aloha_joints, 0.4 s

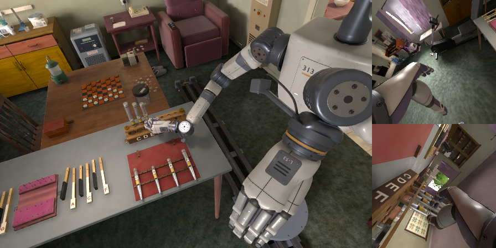R joints -10 43 -15 81 -56 -67 32, 401 -647 956, -12 -99 -8, 99 -13 1, 25, tips 15 27 124, 23 67 125, 6 67 125, -10 39 64, -22 40 58. L joints 105 30 -72 97 72 -98 63, 572 88 1416, 0 0 -100, -100 0 0, 96, tips 15 12 123, 21 -106 124, 4 -106 125, -13 -107 122, -28 -104 102. Torso joints 897. Base. Camera 748 147 1816, -40 -55 -74, -74 67 -10
[1.831, 0.519, -1.260, 1.692, 1.251, -1.716, 1.098, 1.00, 0.015, 0.012, 0.123, 0.021, -0.106, 0.124, 0.004, -0.106, 0.125, -0.013, -0.107, 0.122, -0.028, -0.104, 0.102, -0.179, 0.755, -0.270, 1.406, -0.978, -1.162, 0.558, 0.26, 0.015, 0.027, 0.124, 0.023, 0.067, 0.125, 0.006, 0.067, 0.125, -0.010, 0.039, 0.064, -0.022, 0.040, 0.058, 0.897, 0.000, 0.000, 0.000]

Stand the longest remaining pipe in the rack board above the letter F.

[1.831, 0.519, -1.260, 1.692, 1.251, -1.716, 1.097, 1.00, 0.015, 0.012, 0.123, 0.021, -0.106, 0.124, 0.004, -0.106, 0.125, -0.013, -0.107, 0.122, -0.028, -0.104, 0.102, -0.270, 0.713, -0.200, 1.613, -0.819, -1.150, 0.599, 0.30, 0.015, 0.025, 0.124, 0.023, 0.069, 0.125, 0.006, 0.069, 0.125, -0.010, 0.040, 0.066, -0.021, 0.039, 0.060, 0.897, 0.000, 0.000, 0.000]
